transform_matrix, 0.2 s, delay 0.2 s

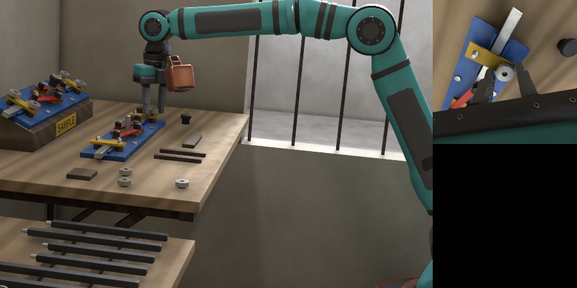R 893 32 50, 0 0 -100, -65 -76 0, 35. Camera 250 1839 447, 24 -94 -24, -96 -26 7
matrix: 0.761 -0.649 0.002 0.893 -0.649 -0.761 0.001 0.032 0.001 -0.003 -1.000 0.050; gripper: 0.035

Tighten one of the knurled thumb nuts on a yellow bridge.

matrix: 0.859 -0.513 0.000 0.893 -0.513 -0.859 0.001 0.032 0.000 -0.001 -1.000 0.051
